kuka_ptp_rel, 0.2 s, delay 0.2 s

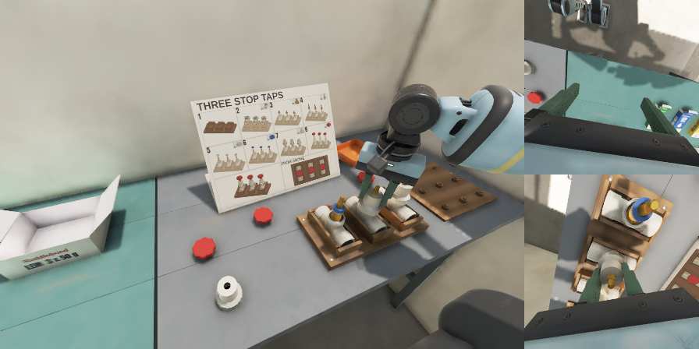R joints 123 76 -84 114 94 -97 93, 444 -402 904, -1 0 -100, 82 57 0, 35. L joints 140 64 -81 134 -66 102 -106, 349 260 995, 0 0 -100, 0 100 0, 110. Torso joints 335. Base. Camera 217 -32 1247, 73 -29 -62, -37 -93 0

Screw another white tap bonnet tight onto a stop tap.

R: PTP_REL {A1 3.27, A2 0.09, A3 -3.56, A4 -0.27, A5 0.84, A6 0.55, A7 22.61}
R: GRIP(0.6)
L: PTP_REL {A1 0.14, A2 -0.03, A3 0.08, A4 -0.06, A5 0.14, A6 0.09, A7 0.01}
SET_torso({t1 -0.9})
